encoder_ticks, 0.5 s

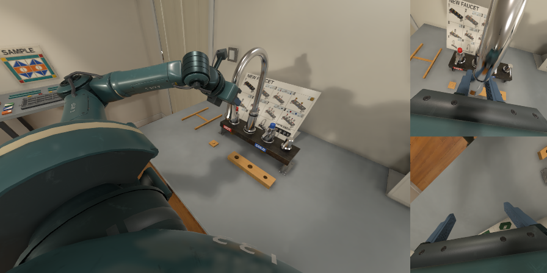R joints 139 55 -114 95 -61 105 -117, 417 -309 394, 0 1 -100, 42 91 1, 110. L joints 91 85 -75 132 -119 68 53, 471 332 312, 78 1 -62, 1 -100 0, 30. Torso joints 456. Base. Head 47 40. Camera 87 62 534, 52 56 -64, 73 -68 0
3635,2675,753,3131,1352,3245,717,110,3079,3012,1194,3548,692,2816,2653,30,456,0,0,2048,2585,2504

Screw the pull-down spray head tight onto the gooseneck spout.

3621,2677,773,3132,1346,3253,723,110,3137,2797,1121,3527,546,3224,3065,23,457,0,0,2048,2583,2504
